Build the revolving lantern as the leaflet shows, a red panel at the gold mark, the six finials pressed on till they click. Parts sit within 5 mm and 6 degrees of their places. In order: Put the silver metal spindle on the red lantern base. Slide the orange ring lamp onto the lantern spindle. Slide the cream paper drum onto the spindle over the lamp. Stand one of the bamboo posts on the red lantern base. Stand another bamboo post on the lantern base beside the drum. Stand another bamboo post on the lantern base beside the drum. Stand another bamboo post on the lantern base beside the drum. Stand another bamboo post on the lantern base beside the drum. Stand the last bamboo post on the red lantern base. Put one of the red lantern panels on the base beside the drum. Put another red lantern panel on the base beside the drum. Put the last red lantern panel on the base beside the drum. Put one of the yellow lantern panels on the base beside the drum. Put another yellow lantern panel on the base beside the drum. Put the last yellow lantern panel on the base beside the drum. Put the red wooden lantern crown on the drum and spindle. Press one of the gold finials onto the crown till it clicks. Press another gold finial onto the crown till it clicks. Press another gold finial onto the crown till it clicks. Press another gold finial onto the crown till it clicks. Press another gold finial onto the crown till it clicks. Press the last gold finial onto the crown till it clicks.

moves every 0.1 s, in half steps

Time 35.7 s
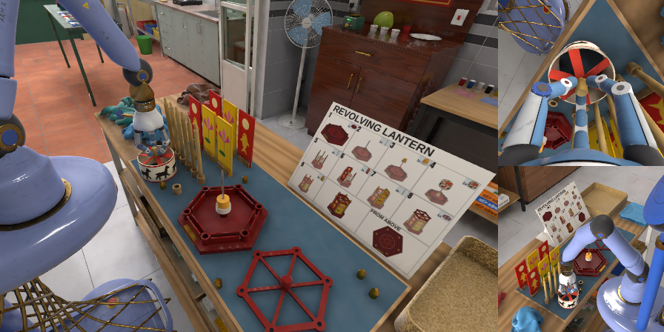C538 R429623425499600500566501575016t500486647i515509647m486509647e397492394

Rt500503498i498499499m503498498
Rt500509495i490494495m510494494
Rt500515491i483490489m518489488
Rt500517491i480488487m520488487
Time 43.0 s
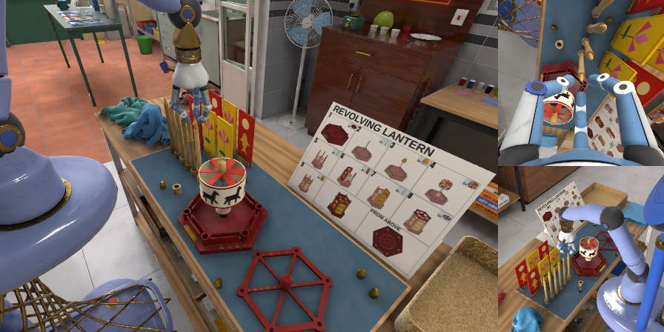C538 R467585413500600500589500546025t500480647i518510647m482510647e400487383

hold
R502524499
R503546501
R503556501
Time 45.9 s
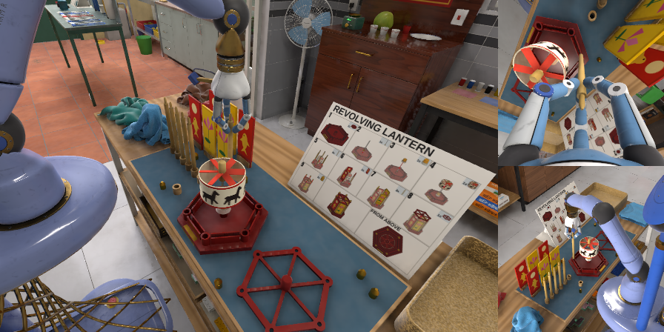C538 R495584396499600500567500574008t500489646i511506646m490506646e419493384

R578502422499470498500
R564504412499470498500
R538504402501470497500
R514504395501468497500
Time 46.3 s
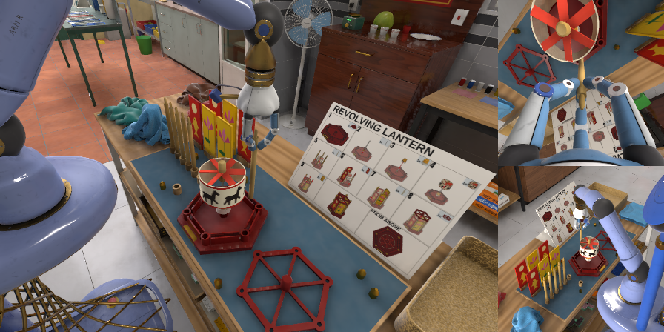C538 R509585378499600500549500587008t500489646i511506646m490506646e431497378

R487506395499470498500
R471508404499472498500e488480464
R469508424500478500500
R477508449498486501500
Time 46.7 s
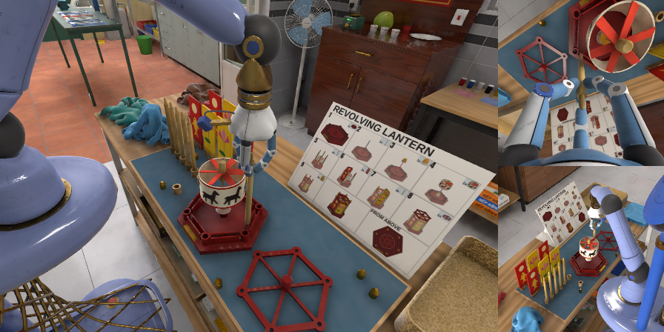C538 R505587358500600501530499595008t500489646i511506646m490506646e430493370

R488506475498492501500
R496502493
hold
hold
R501500497
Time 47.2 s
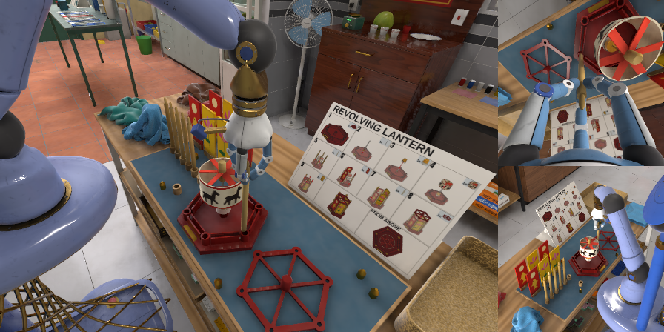C538 R503588355500600500527500596008t500489646i511506646m490506646e429493368

R503500495501500497500
R503502495
R501506497
R500510500
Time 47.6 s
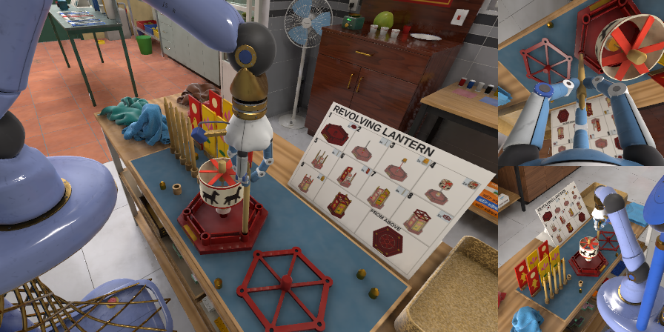C538 R504589354501600501527499596008t500489646i511506646m490506646e430493368

R500512500
R498512501
R498510501
R500510500
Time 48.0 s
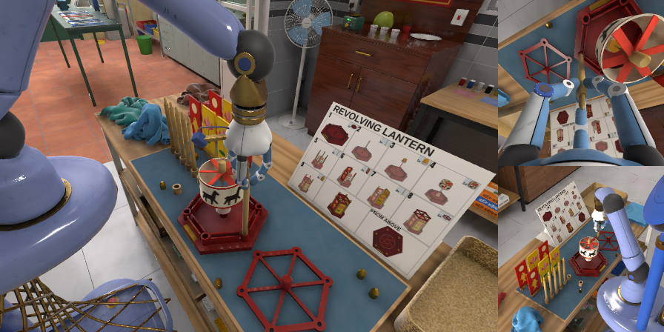C538 R503591354501600501527499596008t500489646i511506646m490506646e430493368

R499512498
R500512500
R500510500
R500510500
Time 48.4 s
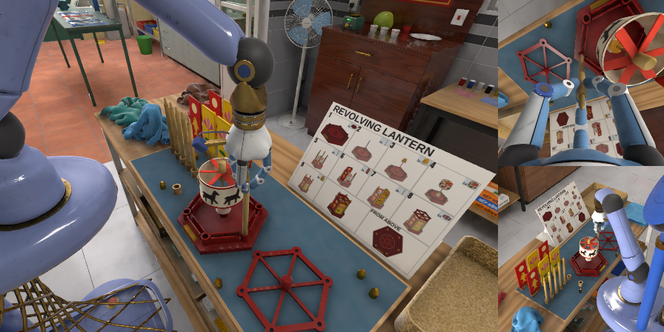C538 R504594354501600501527499596008t500489646i511506646m490506646e431494368

R500512500i481491488m518488487
R500512500
R500510500
R500508500
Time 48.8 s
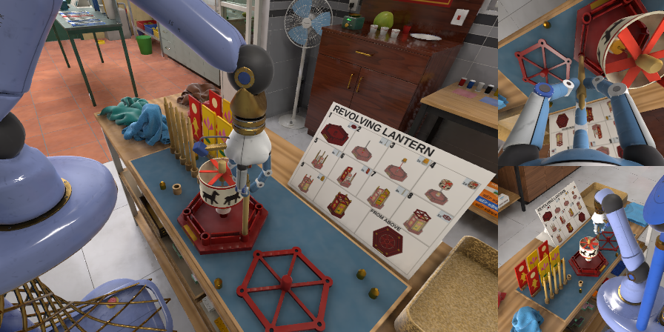C538 R504596354501600501527499596008t500489646i511506646m490506646e432495369

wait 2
Rt500511494i484492490m515490489
Rt500505498i493497497m507496497
Rt500499500i501500500m500500501
Rt500499500i501501500m499501500
R500502500t500498500i501501500
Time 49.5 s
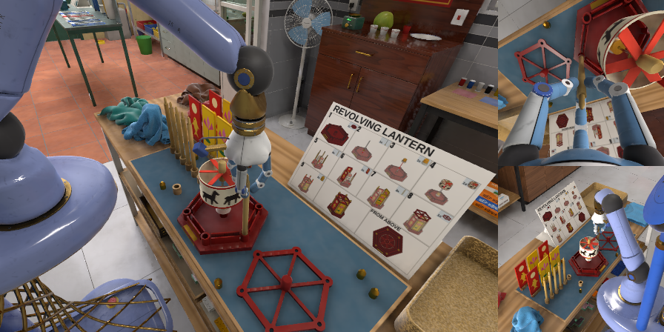C538 R504596354501600501527499596012t500487646i513507647m488507647e432495369

Rt500498500i501501500m499501499
Ri502501500m498501500
Rm498501500
Rt500499500i501500500
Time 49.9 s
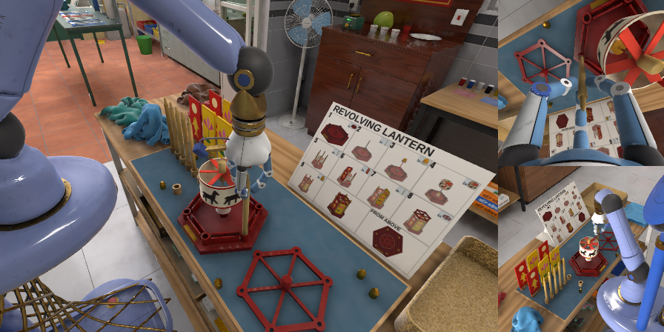C538 R504597354501600501527499596016t500485646i514508647m486508647e433495369

R500490500t500495500i503502500m496502500
R500480500t500495500i503502500m496502500
R500460500t500496500i503502500m497502500
R500444500
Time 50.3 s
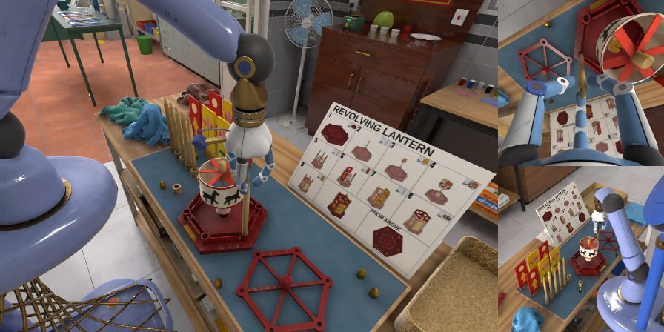C538 R504590354501600501527499596024t500480646i517510647m483510647e431494368

R492438509500508500500
R483442525500518500500
R466458551501526502500
R451478577501530502500
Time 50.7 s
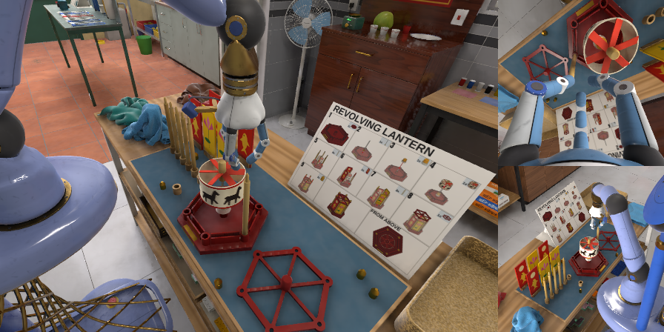C538 R498580362501600501541499591025t500480646i518510647m482510647e423489368

R445492589499532503500e447482524
R442502594499530503500e451486524
R443508596501530502500e456488519
R442508594501528502500
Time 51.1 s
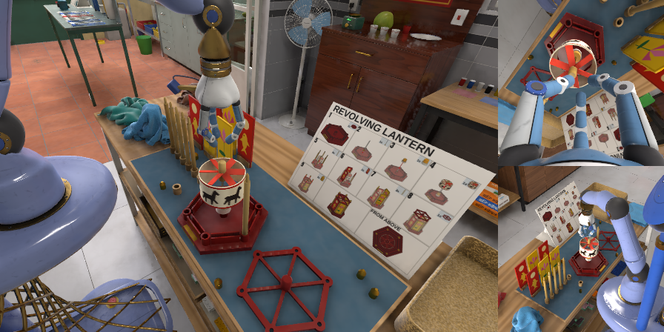C538 R486580382501600500560499580025t500480646i518510647m482510647e412485372

R442508594501528502500
R441508597501528502500
R443510596501528502500
R443510596501528502500
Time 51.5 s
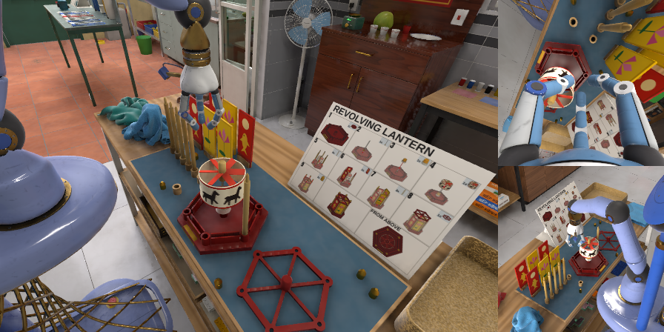C538 R473582402501600499575500566025t500480646i518510647m482510647e405484375

R444510594501528502500
R445510589501528502500
R454508574501522502500e480508530
R469506552502516499500
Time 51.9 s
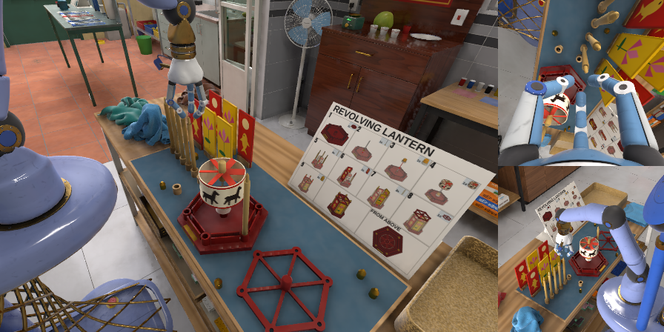C538 R462584419500600499586500551025t500480646i518510647m482510647e400486381

R484504528502508499500
hold
hold
R500500500
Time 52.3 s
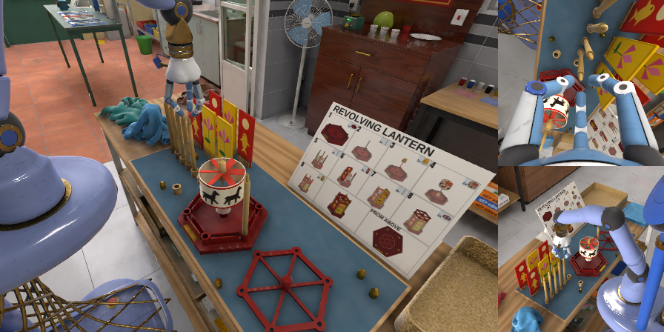C538 R461585422500600500587500549025t500480646i518510647m482510647e399486382

R500502500
R499518498
R499540498501502502500
R500554500
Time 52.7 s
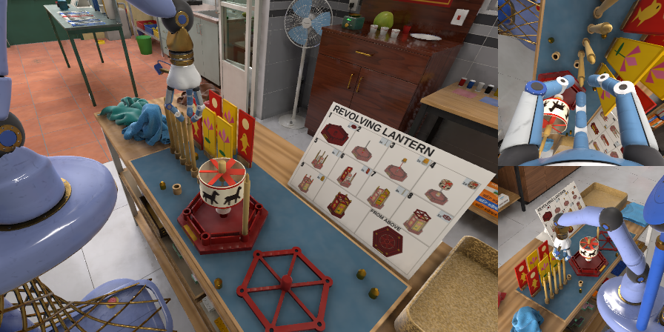C538 R461591422499600500587501549025t500480646i518510647m482510647e400487384

R501558502t500501500i499499500m501499500
R500546500t500505500i496498500m504498500
R500532500
R499516498t500505500i496498500m504498500
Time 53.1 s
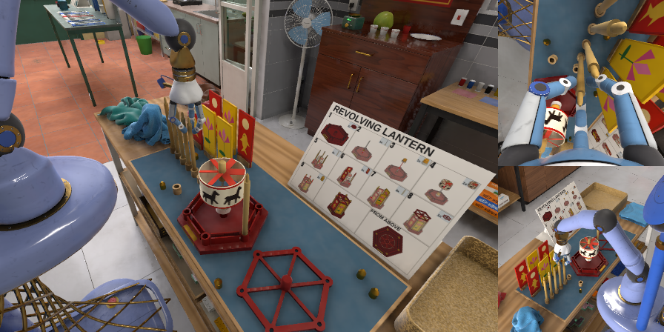C538 R461600422499600500587501548017t500484646i515509647m485509647e403490389

Rt500505500i496497500m504497500
Rt500505500i496497500m504497500
R500500500t500505500i495497500m505497500
Rt500502499i496498498m504498498
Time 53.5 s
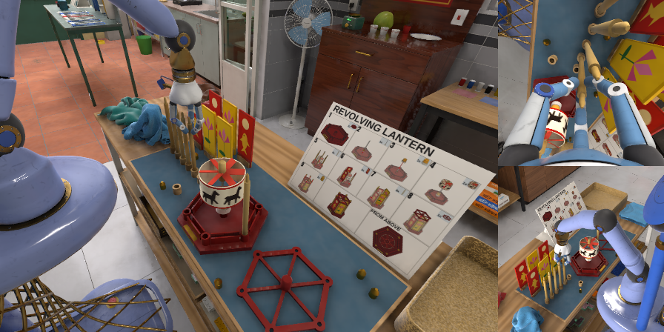C538 R461600422499600500587500549011t500488647i512507648m488507648e403490389

Rt500507495i489494493m511494493
Rt500513492i483490488m517490488
Rt500515491i481490487m519489487
R500498500t500514492i482490488m518490488
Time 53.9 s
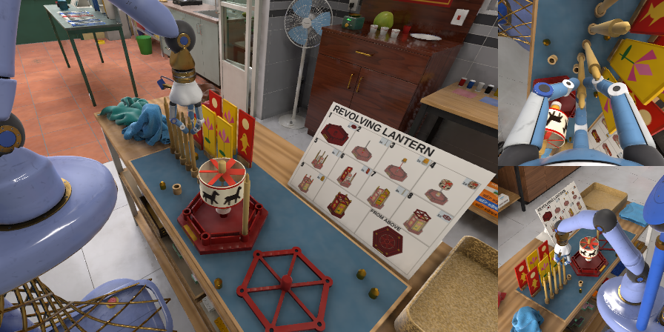C538 R461600422499600500587500549008t500489646i511506646m489506646e403490389

R500490500
R500478500t500513493
R500462500
R499452498
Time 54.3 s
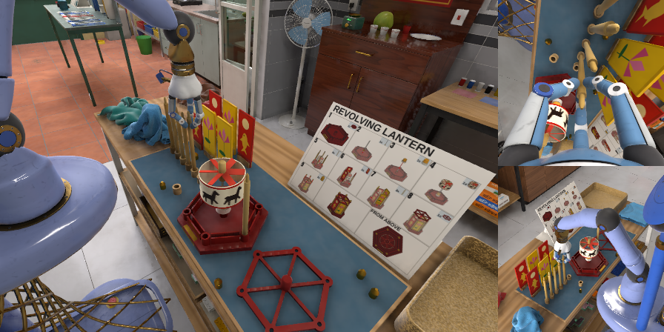C538 R461594422500600500587500549008t500489646i511506646m489506646e401489387

R501448485
R503452470
R506464441
R508478415
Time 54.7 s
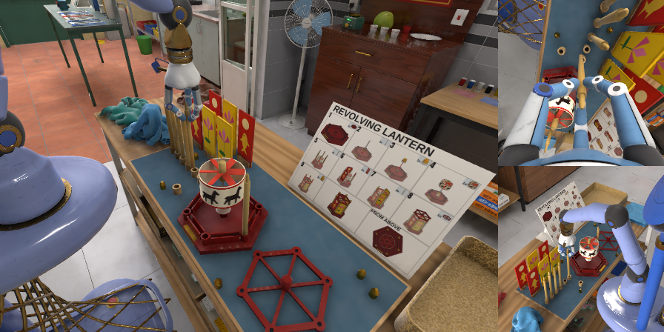C538 R462585413500600501587500549008t500489646i511506646m489506646e399485378

R510490400
R510496396498502501500
R509500396
R509502398
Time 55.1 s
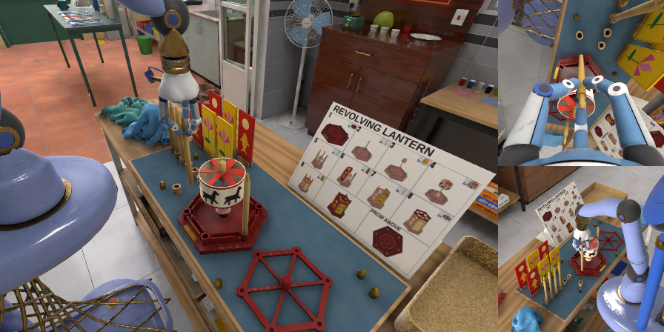C538 R464584391499600501588500548008t500489646i511506646m489506646e399481366

R513504397
R515504396
R521504401
R529504402
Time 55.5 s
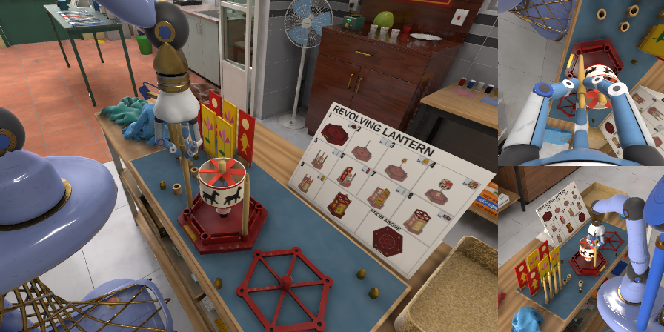C538 R468585369499600500588500548008t500489646i511506646m489506646e399480359

R539506407e528508522
R548508419499502498500
R543510438
R533510454
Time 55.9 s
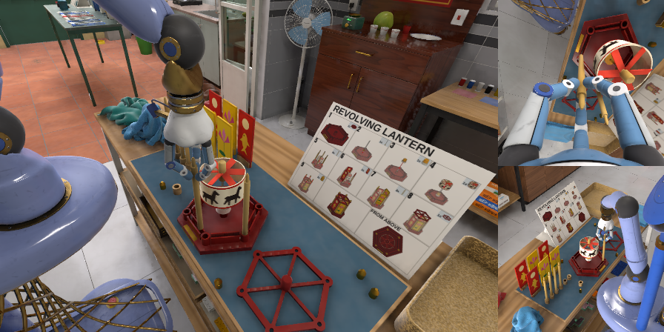C538 R477587354499600501588500547008t500489646i511506646m490506646e407482364

R519506475
hold
hold
hold
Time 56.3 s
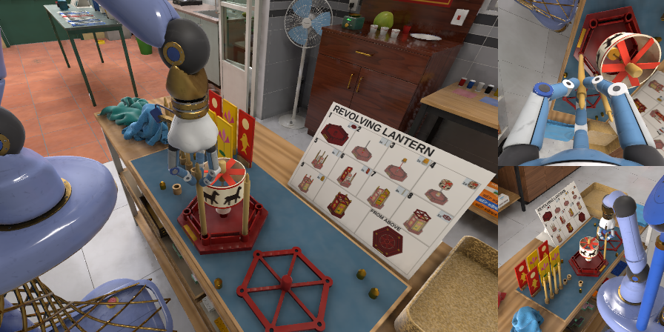C538 R478588352500600500588500547008t500489646i511506646m490506646e410483365

Ri482491488m517489488
R499500498
hold
R499504498499500498500
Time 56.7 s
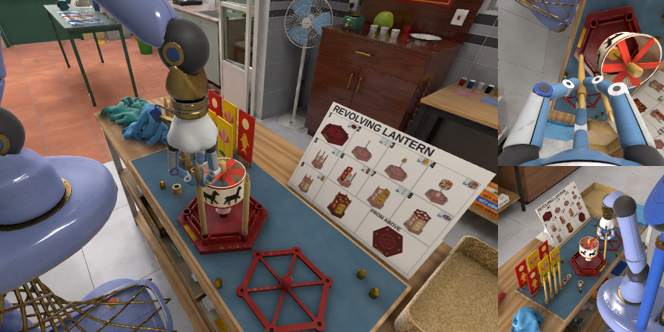C538 R478588351500600500588500547008t500489646i511506646m489506646e410483365

R499508498
R500510500
R502512499
R500512500
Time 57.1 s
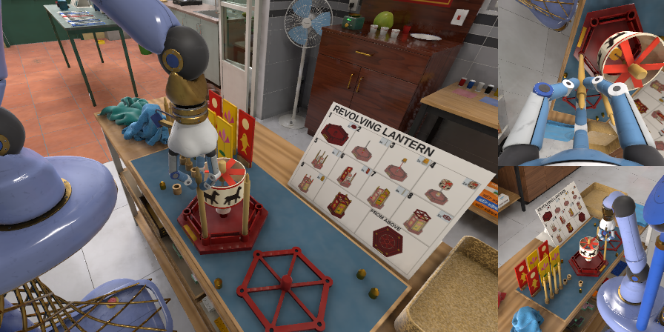C538 R479590351501600500588500547008t500489646i511506646m489506646e410484366

R500510500
R500510500
R500512500
R500512500
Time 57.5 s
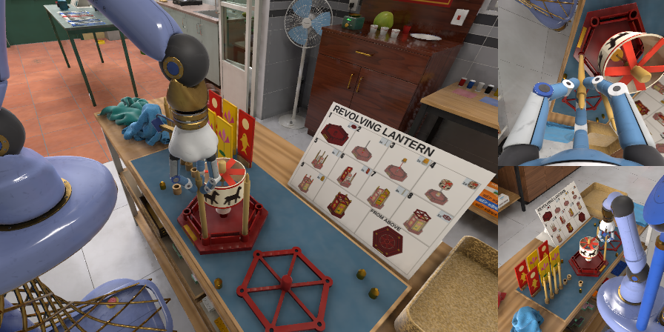C538 R479593351501600500588499547008t500489646i511506646m489506646e412484367

R500510500
R500510500
R500512500
R500512500
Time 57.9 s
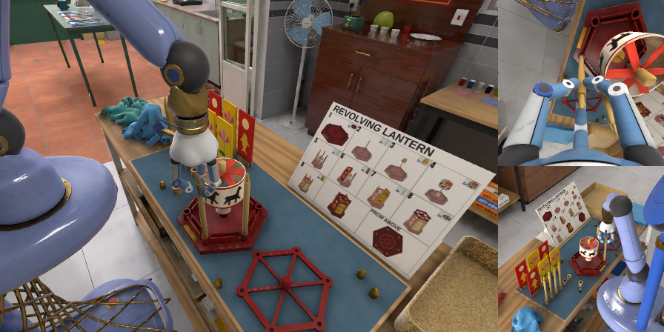C538 R479595351501600500588500547008t500489646i511506646m489506646e413485368

R500510500
R500506500
hold
hold
R500500500
hold
hold
hold
R500500500
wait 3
Rt500510495i486494492m513491492
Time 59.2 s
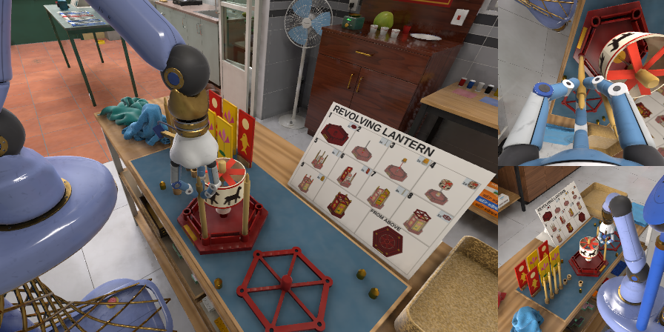C538 R479596351501600500588499547008t500489646i511506646m489506646e414485368

Rt500503499i495498498m505497498
Rt500499500i501500500m499500500
Rt500499500i501500500m499501500
Rt500498499i501501499m499501499
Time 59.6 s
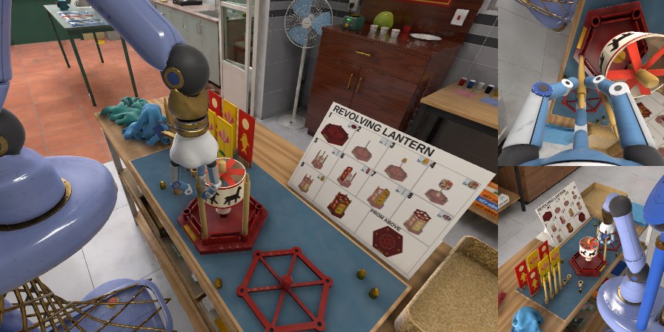C538 R479596351501600500588499547012t500487646i513507646m488507646e414485368

Rt500498499i502501499m498501499
Rt500498500i502501500
hold
R500498500t500496501i503502501m497502501
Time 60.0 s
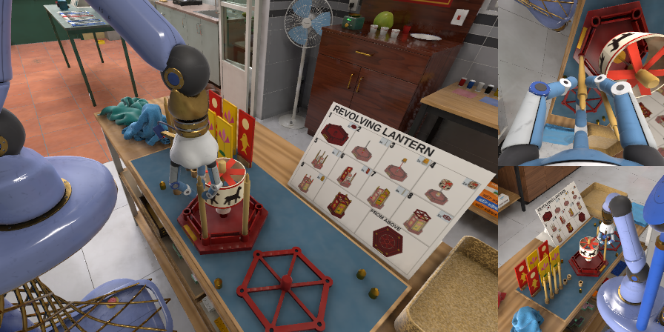C538 R478596351501600500588499547016t500485646i514508646m486508646e414485368

R500490500t500495501m496502501
R500478500i503502501m497502501
R500458500
R499442503t500499500i501501500
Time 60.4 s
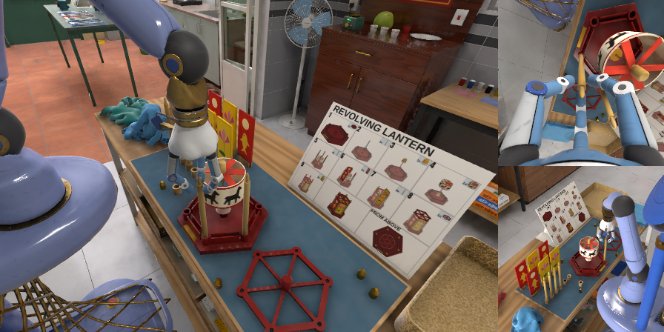C538 R479590351501600500588499547024t500480647i517510647m483510647e411484366

R495440512501506502500
R492448528501512502500
R486464555500518500500
R477480579500520500500
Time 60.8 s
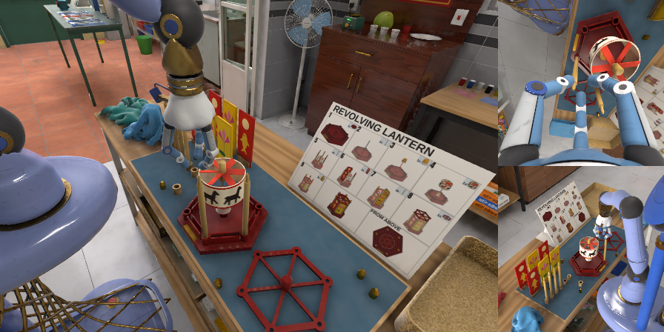C538 R476580360501600500592499538024t500480647i518510647m483510647e403481361

R473492593499520503500
R472500595501520502500
R473506597501520502500
R471508598501520502500
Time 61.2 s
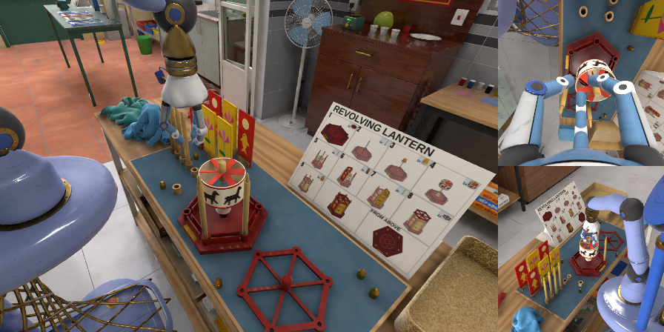C538 R470580380500600499597500524024t500480647i518510647m483510647e399480362

R473508597500518500500
R473508597502518499500e493506536
R470508596503518501500
R470508596503518501500
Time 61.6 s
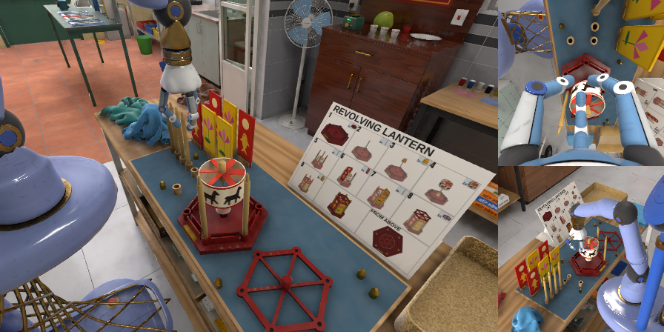C538 R463582401500600499599500511024t500480647i518510647m483510647e398482370

R473508597502520499500
R472508595502520499500
R473510593500518500500
R475508586501516502500
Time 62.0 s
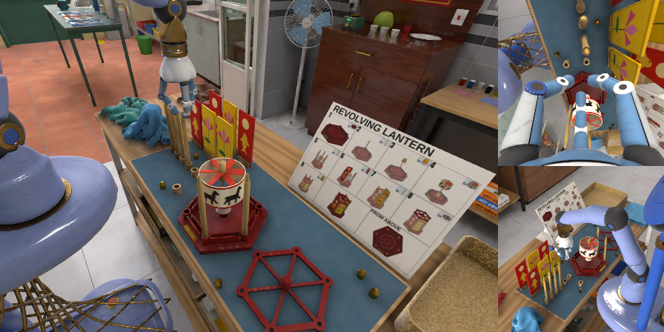C538 R457584422500600499600500496024t500480647i518510647m483510647e396485380

R480506569503512501500
R488504546502508499500
R493502523
R498500507502502499500
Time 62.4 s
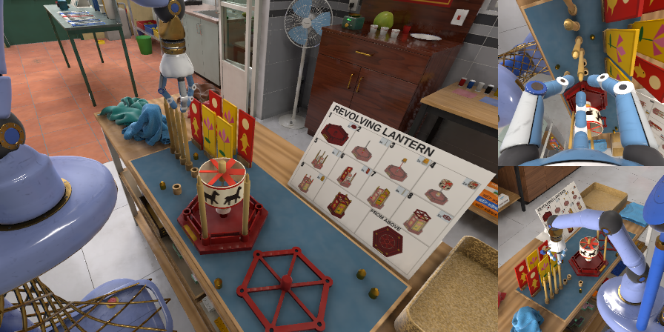C538 R454585430500600499600500491024t500480647i518510647m483510647e395487386

hold
hold
hold
hold
R499522498
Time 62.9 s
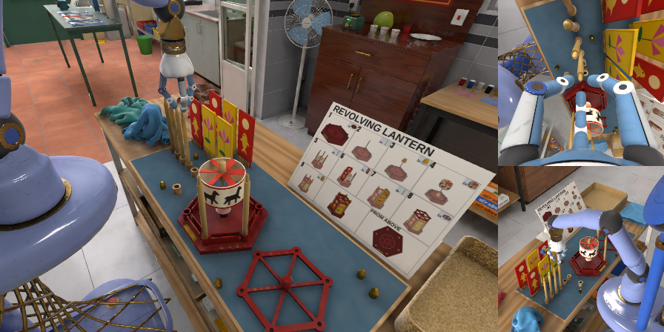C538 R455585430500600500600500491024t500480647i518510647m483510647e395487386

R499546498e502514527
R500558500
R501558502t500503500i498499500m502499500
R500546500t500505500i496498500m504498500
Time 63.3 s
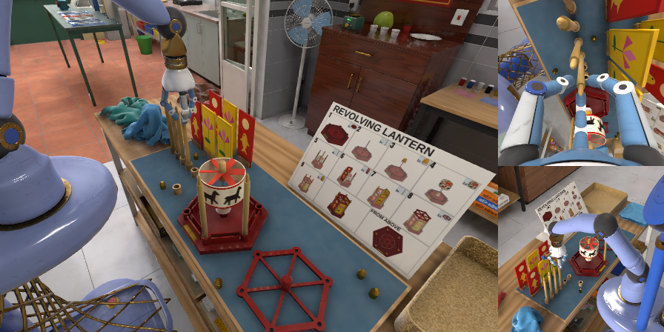C538 R454596430500600500600500491024t500480647i517510647m483510647e396490392

R499530498t500505500i496498500
Rt500505500i496498500m504497500
R500502500t500505500i496497500m504497500
Rt500505500i496497500m504497500
